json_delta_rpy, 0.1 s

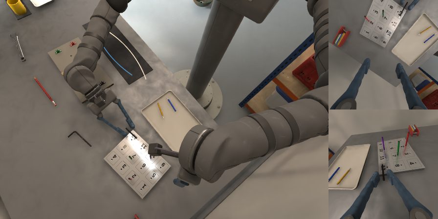R 669 -19 27, 7 81 -58, 100 -9 0, 24. L 670 228 171, 0 0 -100, -97 -26 0, 82. Camera 768 188 760, -32 -18 -93, -60 80 5

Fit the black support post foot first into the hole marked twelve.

{"right": {"grip": 0.00}}
